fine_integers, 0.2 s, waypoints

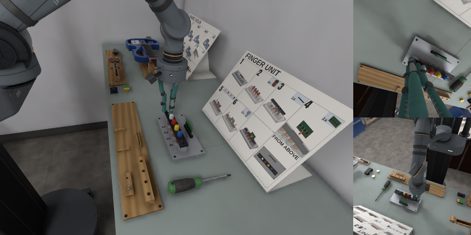R 585 7 65, -1 0 -100, 94 -33 -1, 19. Base. Camera 405 -547 493, 29 73 -62, 95 -30 8
58537,689,6544,-25590,-18114,102,1875,0,0,0

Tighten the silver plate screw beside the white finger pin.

58601,760,6498,-17139,-26266,121,0,-12,57,1
